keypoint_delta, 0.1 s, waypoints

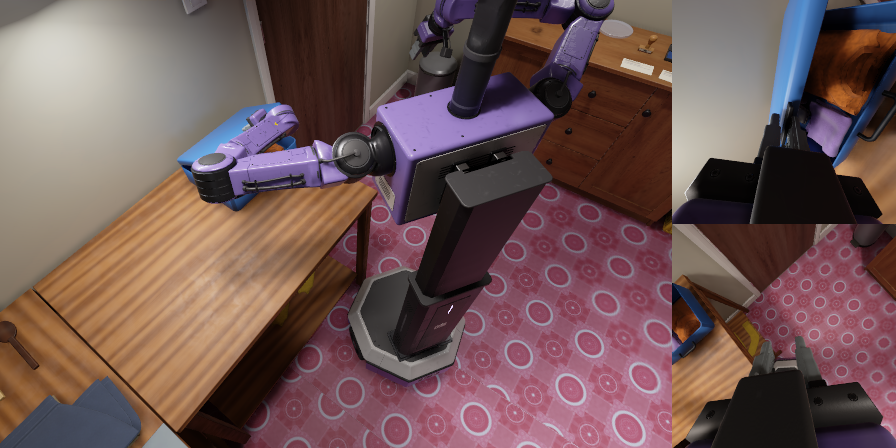R 239 686 1093, -24 88 40, 91 7 41, 31. L -307 841 929, -65 59 48, 47 81 -35, 14. Base. Camera 1085, -3 83 55, 100 3 0

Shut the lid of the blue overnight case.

R499500500501499501502499500 L518540487495493503500500500 B500500500
